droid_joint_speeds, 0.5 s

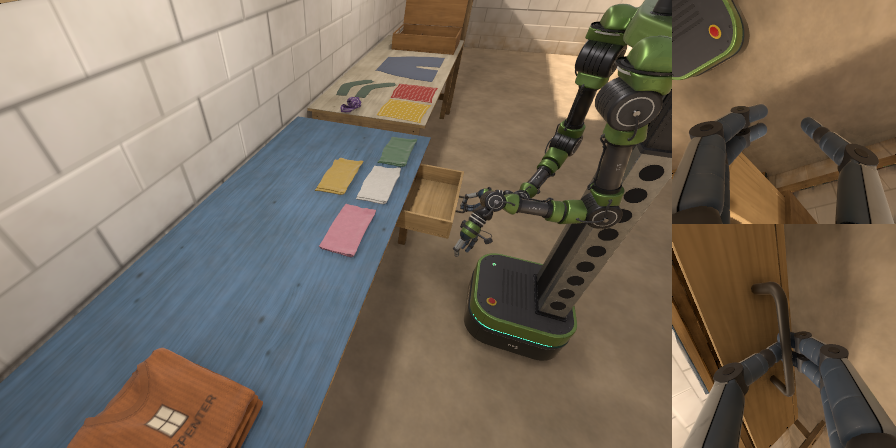R joints -62 -17 82 -103 -65 -62, 403 -26 695, 77 -1 -64, -64 1 -77, 0, tips 0 -3 143, 12 2 145, -12 3 145. L joints 9 -20 114 -32 -65 -121, 381 320 732, 9 0 -100, 50 86 4, 36, tips 0 28 146, 12 -26 147, -12 -26 146. Torso joints 587. Base. Camera 478 1375 1725, 29 -69 -67, -93 -37 -2

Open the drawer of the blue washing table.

[-0.23, -0.05, 0.04, 0.10, -0.21, -0.02, 1.00, 0.000, 0.000, 0.000, 0.000, 0.000, 0.000, 0.000, 0.000, 0.000, 0.00, 0.00, 0.00, 0.00, 0.00, 0.00, 0.71, 0.000, 0.000, 0.000, 0.000, 0.000, 0.000, 0.000, 0.000, 0.000, 0.000, 0.000, 0.000, 0.000]
